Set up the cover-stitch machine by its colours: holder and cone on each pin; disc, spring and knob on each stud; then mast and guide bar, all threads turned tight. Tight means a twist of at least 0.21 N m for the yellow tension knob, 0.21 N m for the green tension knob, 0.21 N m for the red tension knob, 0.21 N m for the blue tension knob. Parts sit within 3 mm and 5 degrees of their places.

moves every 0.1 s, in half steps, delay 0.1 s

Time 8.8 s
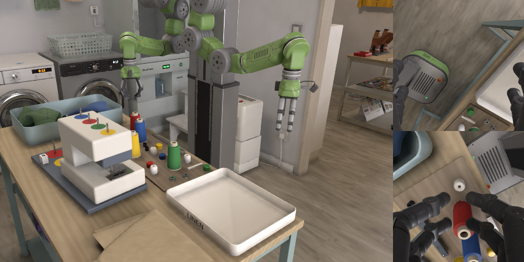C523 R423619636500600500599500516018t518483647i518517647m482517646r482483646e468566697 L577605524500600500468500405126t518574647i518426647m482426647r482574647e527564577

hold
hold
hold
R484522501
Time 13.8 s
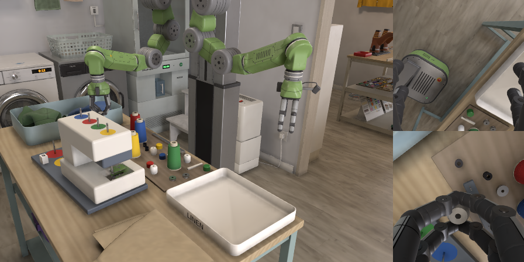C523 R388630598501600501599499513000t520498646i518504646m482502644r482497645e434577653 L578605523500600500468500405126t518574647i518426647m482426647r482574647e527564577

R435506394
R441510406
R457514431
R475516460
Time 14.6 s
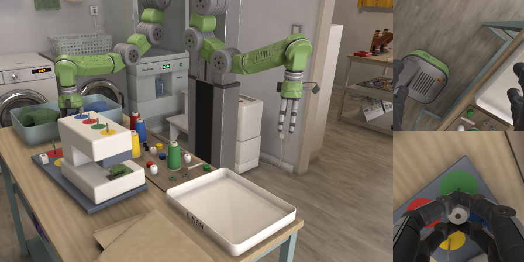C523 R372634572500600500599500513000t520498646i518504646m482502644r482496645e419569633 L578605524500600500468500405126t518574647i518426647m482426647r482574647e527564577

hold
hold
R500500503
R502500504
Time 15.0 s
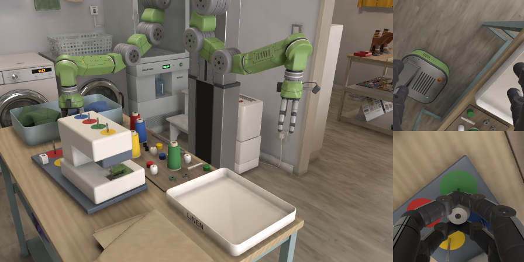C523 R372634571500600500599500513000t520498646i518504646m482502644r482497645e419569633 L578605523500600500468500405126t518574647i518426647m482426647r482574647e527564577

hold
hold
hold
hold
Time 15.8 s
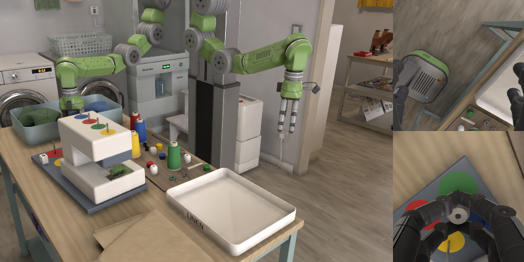C523 R373636572500600500599500513000t520498646i518504646m482502644r482496645e419570633 L578605523500600500468500405126t518574647i518426647m482426647r482574647e527564577

hold
hold
hold
hold
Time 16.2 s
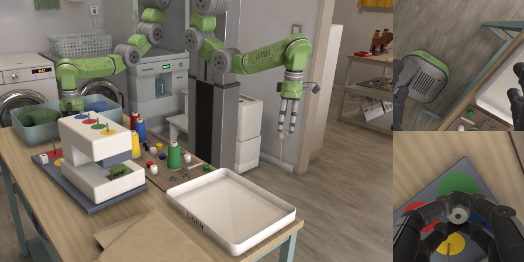C523 R373637572500600500599500513000t520498646i518504646m482502644r482496645e419570633 L578605523500600500468500405126t518574647i518426647m482426647r482574647e527564577

hold
hold
hold
R500496503
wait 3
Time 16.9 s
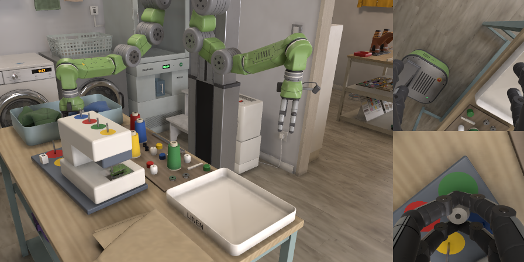C523 R373637572500600500599500513000t520498646i518504646m482502644r482496645e419570633 L578605523500600500468500405126t518574647i518426647m482426647r482574647e527564577

R500518503
R500538503
R500548500
R500550503
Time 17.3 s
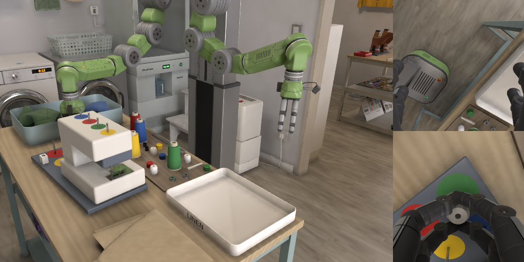C523 R373643572500600500599500513000t520498646i518504647m482502644r482496645e419571632 L578605523500600500468500405126t518574647i518426647m482426647r482574647e527564577

R500538503r500516492
R500524503
R500510503
Rt498511494i500481490m500486493r500515492
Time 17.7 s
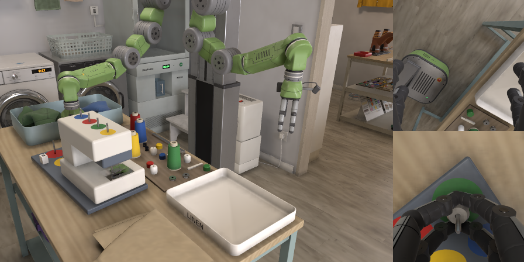C523 R373650572500600500599500513000t520498646i518504647m482502644r482496645e419572632 L578605523500600500468500405126t518574647i518426647m482426647r482574647e527564577

hold
hold
Ri500481490m500487493
R500498503t499505497i500488493m500493496r500508495
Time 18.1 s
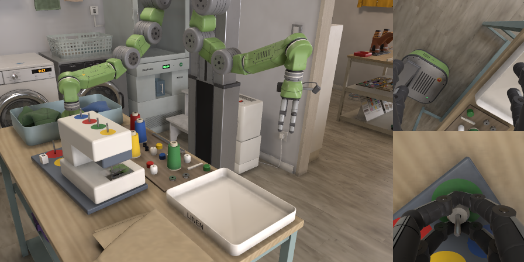C523 R373650572500600500599500513000t520498646i518504647m482502645r482496645e419572632 L578605523500600500468500405126t518574647i518426647m482426647r482574647e527564577

R500496503t499493500i500502498m500505500r500496500
R502492501t499486501i500512500m500514502r500488502
R502476501t499485501i500515501m500516502r500486502
R502456501t499488501i500514501m500514502r500488502
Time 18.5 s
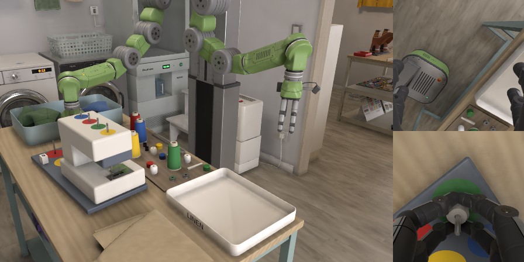C523 R373650572500600500599500513000t519492646i518507645m482507645r482492645e419572632 L578605523500600500468500405126t518574647i518426647m482426647r482574647e527564577

R509432502t499496501i500506501m500505501r500495501
R522414502501502498500t500501500i500501500r500499500
R547410498501506498500t500502500m500499500
R575420495500508500500i500498500m500499500
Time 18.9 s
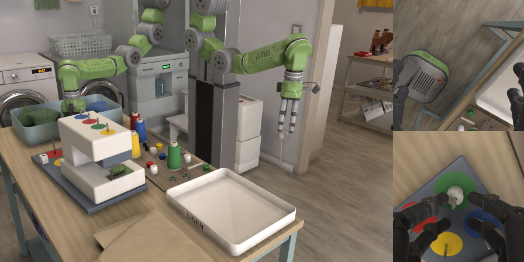C523 R376633571500600500599500512020t518482647i518518647m482518647r482482647e423571634 L578605523500600500468500405126t518574647i518426647m482426647r482574647e527564577

R602440493500512500500m500499500r500501500
R617460492501518498500
R627478490502522497500
R628488488500524497500
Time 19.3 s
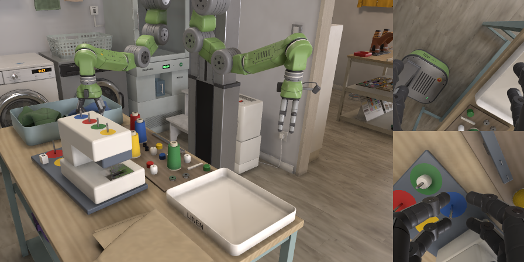C523 R395622570499600499600501503018t518483647i518517647m482517647r482483647e431572638 L578605523500600500468500405126t518574647i518426647m482426647r482574647e527564577

R628490485500526497500
R629488481501526498500
R628486475501526498500
R626484474500524497500
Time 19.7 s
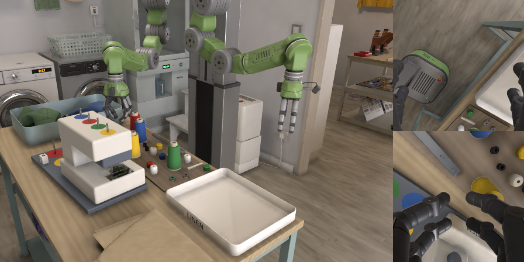C523 R423619566499600500599500485018t518483647i518517647m482517647r482483647e441574640 L578605523500600500468500405126t518574647i518426647m482426647r482574647e527564577

R626482471500524497500
R624482467500526497500
R622482463500526500500
R621484462500526500500
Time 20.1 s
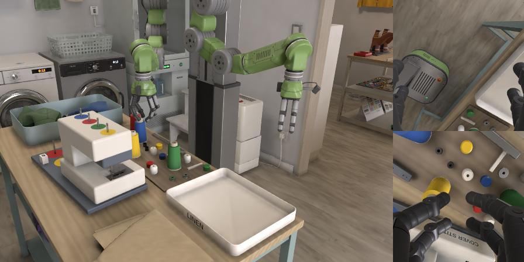C523 R454616559500600500593500464018t518483647i518517647m482517647r482483647e452573632 L578605523500600500468500405126t518574647i518426647m482426647r482574647e527564577

R619500464500524497500e545480459
R614522464500522497500
R597550469498520499500
R577576476497516498500
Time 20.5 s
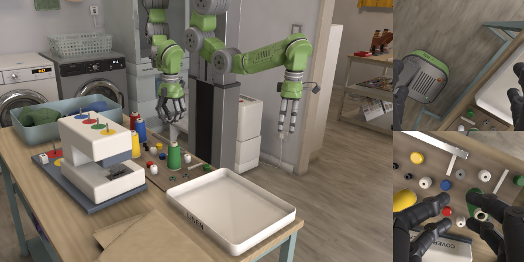C523 R477617552499600501586501450018t518483647i518517647m482517647r482483647e460570625 L578605523500600500468500405126t518574647i518426647m482426647r482574647e527564577

R552592485497510498500
R529596492497506498500
R512578497
R503552500
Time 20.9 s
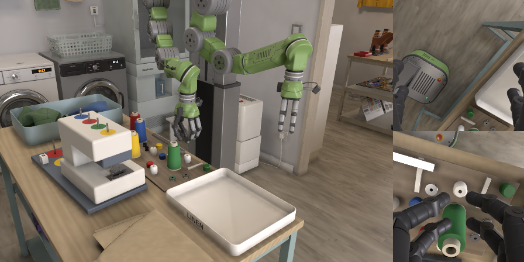C523 R490637548499600501581501442018t518483647i518517647m482517647r482483647e466571621 L578605523500600500468500405126t518574647i518426647m482426647r482574647e527564578

R499526502
hold
hold
R500500503
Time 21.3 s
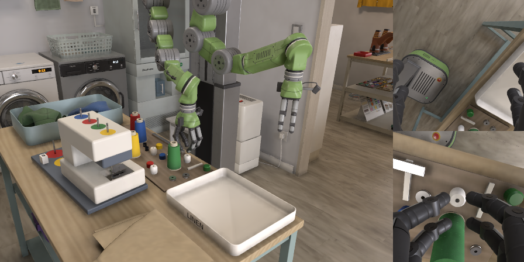C523 R490642547500600500581500442018t518483647i518517647m482517647r482483647e466572621 L578605523500600500468500405126t518574647i518426647m482426647r482574647e527563578

R500502503
R498514503
R498528503500502500500
R498536503
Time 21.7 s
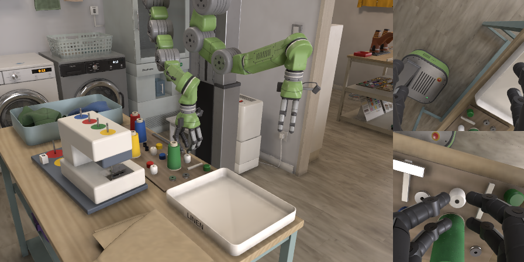C523 R490644547500600500581500442018t518483647i518517647m482517647r482483647e466572621 L578605524500600500468500405126t518574647i518426647m482426647r482574647e527563578

R499536502
R499530502
R500520503
hold
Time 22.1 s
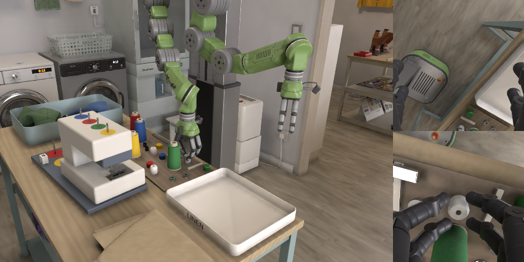C523 R489652547500600500581500441018t518483647i518517647m482517647r482483647e466571619 L578605523500600500468500405126t518574647i518426647m482426647r482574647e527563578

R500502503
hold
hold
Rt500503500i500497500m500497500r500503500
Rt500505500i500495500m500495500r500505500
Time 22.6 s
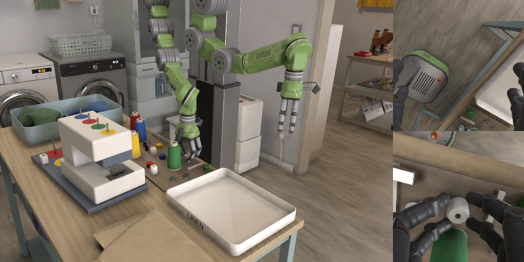C523 R490653547500600500581500441018t518483647i518517647m482517647r482483647e466572619 L578605524500600500468500405126t518574647i518426647m482426647r482574647e527563578

Rt500505500i500495500m500495500r500505500
Rt500505500i500495500m500495500r500506500
Rt500505500i500495500m500495500r500506500
Rt500505500i500494500m500495500r500506500
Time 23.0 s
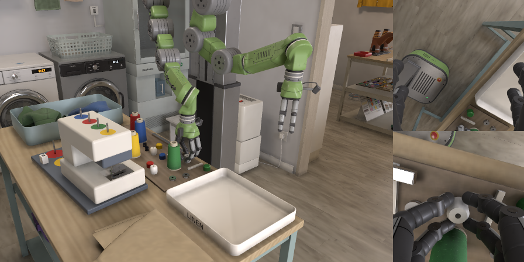C523 R490653547500600500581500441007t518489647i518512647m482512647r482488647e466572619 L578605523500600500468500405126t518574647i518426647m482426647r482574647e527563577

Rt500501500i500494500m500499500r500501500
Rt500504498i500493497m500492497r500507497
Rt500509495i500487492m500485492r500515492
Rt500513493i500482489m500480489r500520489
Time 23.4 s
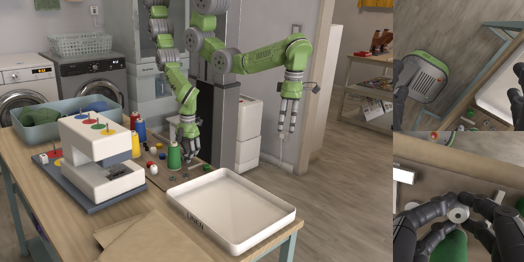C523 R490653547500600500581500441000t519492646i518506646m482507646r482493646e466572619 L578605523500600500468500405126t518574647i518426647m482426647r482574647e527563577

R498496503t500513494m500482491r500519491
R496484505r500518491
R494470511i500486493m500486493
R478458531
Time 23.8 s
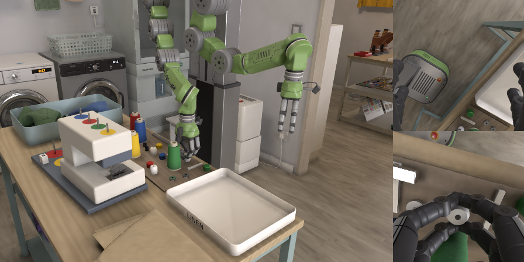C523 R489651548500600500581500441000t520497645i518503644m482503644r482497645e466573621 L578605523500600500468500405126t518574647i518426647m482426647r482574647e527563578

R461448553500498500500
R443444577
R432440591502498501500
R425440596502496501500
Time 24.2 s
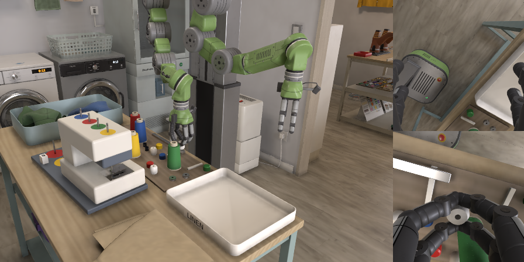C523 R479639560501600499582499442000t520497645i518503644m482503644r482497645e458582638 L578605523500600500468500405126t518574647i518426647m482426647r482574647e527563577

R420444593502496501500
R409452581503496502500
R396458566503496502500
R381468539504496501500
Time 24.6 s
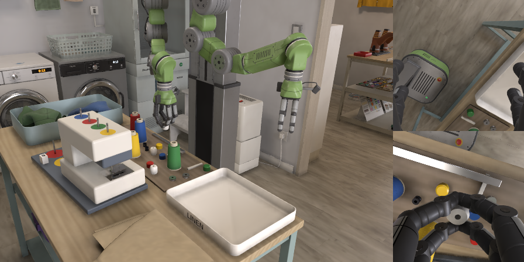C523 R461627578501600498583499445000t520497645i518502644m482503644r482497645e451583655 L578605524500600500468500405126t518574647i518426647m482426647r482574647e527563577

R371478513504496501500
R369490486502496501500
R369500466500496503500
R373506452500496503500
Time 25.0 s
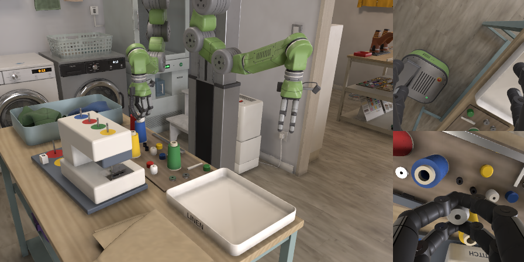C523 R433624579501600499585498447000t520497645i518503644m482503644r482497645e445581651 L578605524500600500468500405126t518574647i518426647m482426647r482574647e527564577

R379512444i500485492
R380516439500498503500
R381518441
R389520444
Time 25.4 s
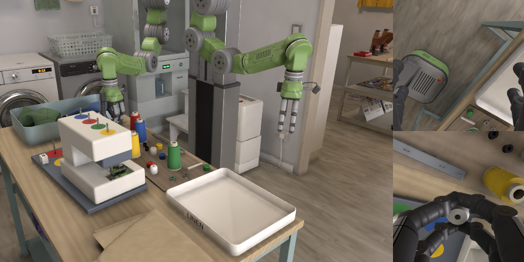C523 R407627566501600501586499449000t520497645i518502644m482503644r482497645e433576634 L578605523500600500468500405126t518574647i518426647m482426647r482574647e527564577

R402524449
R430526463
R459524481
R482514494
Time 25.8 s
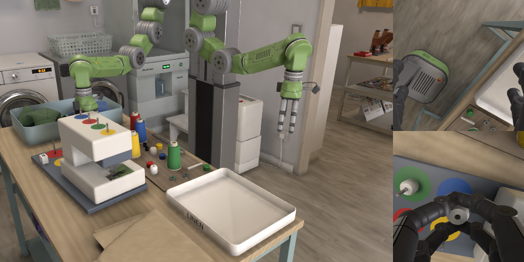C523 R389632556501600501586500449000t520496645i518502644m482503644r482497645e424569624 L577605523500600500468500405126t518574647i518426647m482426647r482574647e527564577

hold
hold
hold
R500506500r500516492
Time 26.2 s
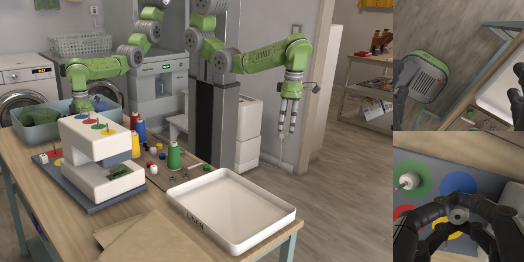C523 R388634556500600500586500449000t520496645i518502644m482503644r482497645e424569624 L578605524500600500468500405126t518574647i518426647m482426647r482574647e527563577

R500516500
R500516503
R500514503t499510495
hold
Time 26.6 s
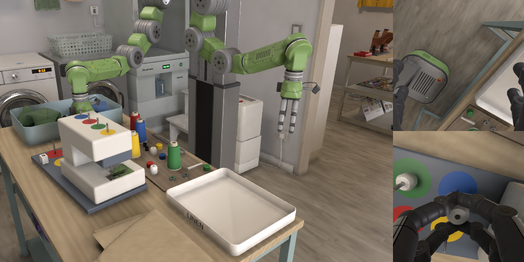C523 R388637555500600500586500449000t520496645i518502644m482503644r482497645e424570624 L578605523500600500468500405126t518574647i518426647m482426647r482574647e527563577

Rr500516491
R500498503m500485493
hold
R500502503
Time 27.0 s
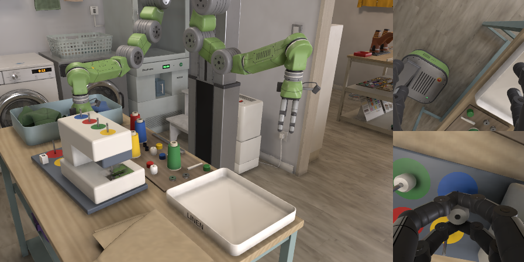C523 R388637555500600500586500449000t520496645i518502644m482503644r482497645e424570624 L578605523500600500468500405126t518574647i518426647m482426647r482574647e527563577

R500516503m500485492
R500534503
R500546503
R500550503
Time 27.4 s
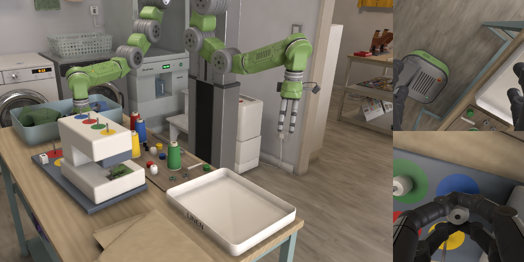C523 R388644555500600500586500449000t520496645i518502644m482503645r482497645e423570623 L578605523500600500468500405126t518574647i518426647m482426647r482574647e527563577

R500538503
R500524503
R500510503
hold
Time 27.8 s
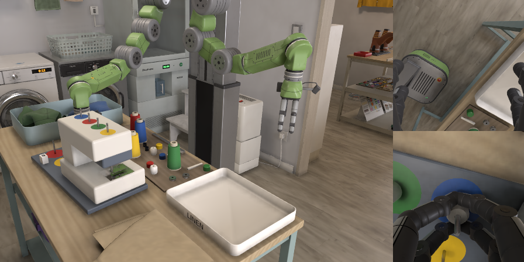C523 R388650555500600500586500449000t520496645i518502644m482503645r482497645e423570622 L578605523500600500468500405126t518574647i518426647m482426647r482574647e527563577

hold
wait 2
R500498503t499505497i500492496m500492495r500509495
Rt499495500i500505500m500504500r500496499
R500492503t499488501i500513502m500513502r500487501
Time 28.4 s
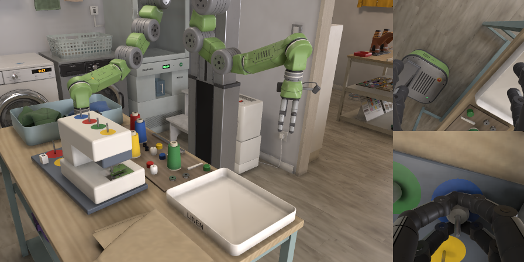C523 R388650555500600500586500449000t520496645i518502644m482503644r482497645e423570622 L578605523500600500468500405126t518574647i518426647m482426647r482574647e527564577

R500472503t499486502i500516503m500515503r500485502
R500450503t499489501i500514502m500514502r500487502
R505422504t500497501i500506501m500505501r500494501
R511400511i500501500r500499500
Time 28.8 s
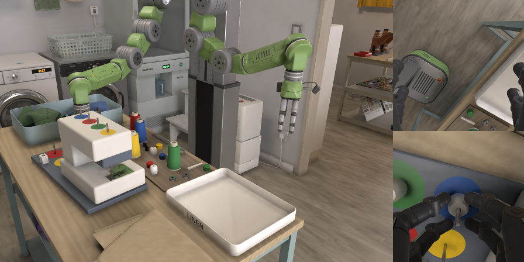C523 R388643555500600500586500449021t518482646i518518647m482518647r482482646e424571624 L578605523500600500468500405126t518574647i518426647m482426647r482574647e527563577

R527392524500502500500i500498500m500499500
R546402536501504498500t500501500m500499500
R573428539501508498500r500501500
R596456537501512498500
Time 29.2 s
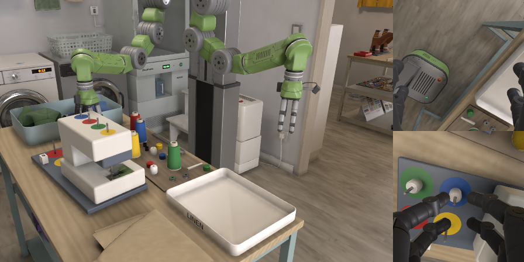C523 R394623560500600499585500448019t519483647i518517647m482518647r482482646e428572629 L578605523500600500468500405126t518574647i518426647m482426647r482574647e527563577

R617478525501514498500
R633492512503518500500
R641506501503520500500
R639516494501518498500
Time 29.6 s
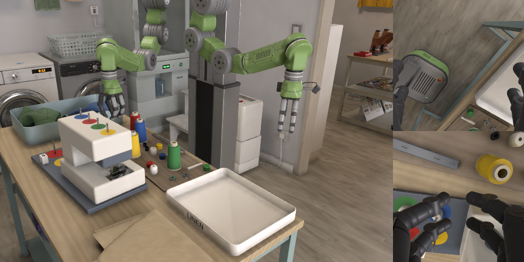C523 R418617565499600499579500439018t519483647i518517647m482517647r482483646e439576637 L578605524500600500468500405126t518574647i518426647m482426647r482574647e527563577

R629536494501518496500
R616558494500518497500e535516507
R588582495501514498500
R560592498500508497500
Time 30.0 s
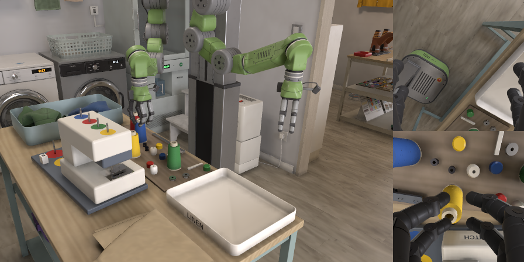C523 R446625564499600500570500428018t519483647i518517647m482517647r482483646e448580639 L578605523500600500468500405126t518574647i518426647m482426647r482574647e527563577

R533580500498504499500
R512556501
R503530502
R500510503
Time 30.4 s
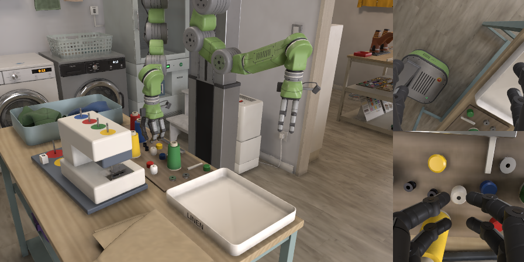C523 R454642563499600500567501426018t519483647i518517647m482517647r482483646e451583640 L578605523500600500468500405126t518574647i518426647m482426647r482574647e527563577

R500500503498500499500
hold
R500502500
R500514500
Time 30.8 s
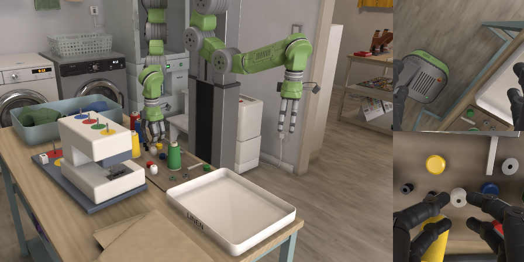C523 R454642563500600500567500425018t519483647i518517647m482517647r482483646e451583640 L578605524500600500468500405126t518574647i518426647m482426647r482574647e527563577

R499528502
R499536504
R500536503
R500530503
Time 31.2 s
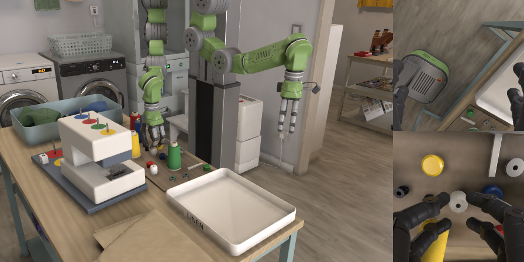C523 R454649563500600500567500425018t519483647i518517647m482517647r482483646e451584640 L578605523500600500468500405126t518574647i518426647m482426647r482574647e527563577

R500520500
R500512503
hold
hold
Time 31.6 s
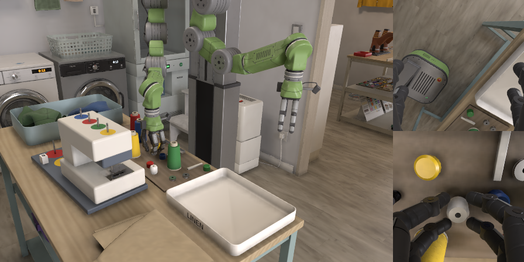C523 R454653563500600500567500425018t519483647i518517647m482517647r482483646e451584640 L578605523500600500468500405126t518574647i518426647m482426647r482574647e527563577

hold
Rt500506500i500495500m500494500r500504500
hold
Rt500506500i500495500m500494500r500505500
Rt500506500i500495500m500494500r500505500
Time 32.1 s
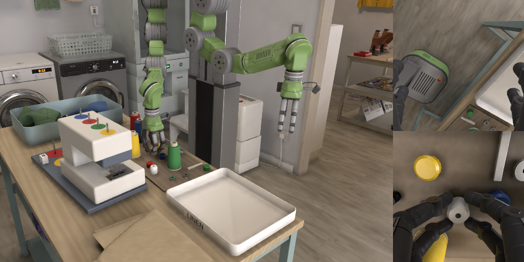C523 R454653563500600500567500425009t519488647i518513647m482513647r482486646e451584640 L578605523500600500468500405126t518574647i518426647m482426647r482574647e527563577

Rt500506500i500495500m500494500r500505500
Rt500505500i500495500m500494500r500505500
Ri500494499m500495499r500505500
Rr500505500
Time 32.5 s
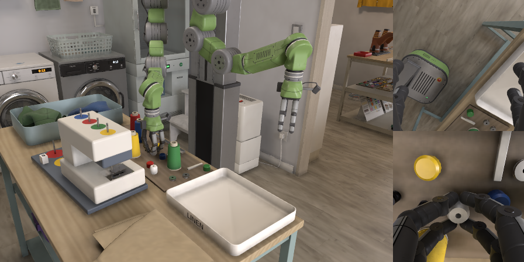C523 R454653563500600500567500425000t519494647i518508647m482507648r482491647e451584640 L578605523500600500468500405126t518574647i518426647m482426647r482574647e527563577

Rt500506497i500493497m500492496r500506497
Rt500512494i500485493m500484492r500514493
Rt499516492i500479489m500478488r500520489
Rr500519490
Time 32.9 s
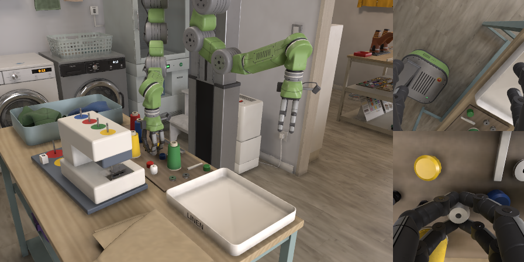C523 R454653563500600500567500425000t519497646i518505646m482505647r482493646e451584640 L578605523500600500468500405126t518574647i518426647m482426647r482574647e527563577

R500490503m500483491
R500474503
R498448503
R495420504t499511494i500483491m500484491r500516492
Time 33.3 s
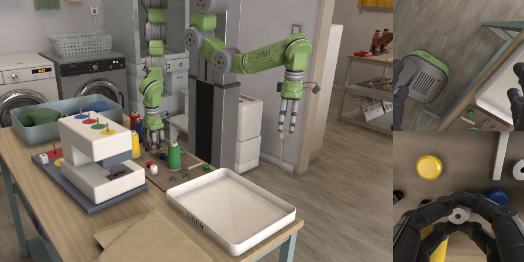C523 R454651563500600500567500425000t519499645i518504646m482501645r482495645e451584641 L578605523500600500468500405126t518574647i518426647m482426647r482574647e527563577

R482398506t499512494i500482490m500483491r500516491
R466388514
R444402523r500517491
R424432529
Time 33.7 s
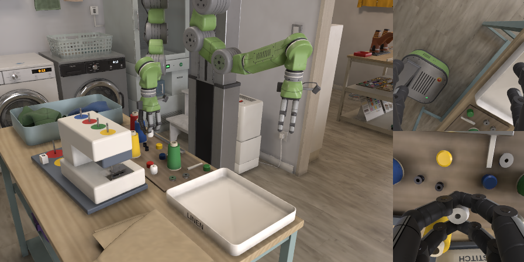C523 R449627565500600499567499426000t520498646i518504646m482501645r482495645e449581642 L578605523500600500468500405126t518574647i518426647m482426647r482574647e527563577

R403468536
R384498542
R373514543
R370518540
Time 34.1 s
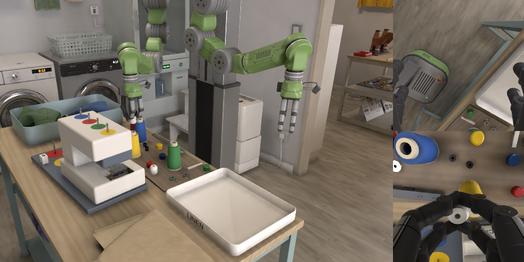C523 R430622572501600499567499426000t520499646i518504646m482501645r482495646e444580645 L578605524500600500468500405126t518574647i518426647m482426647r482574647e527563577

R368518536
R366514535
R366512532
R365510530
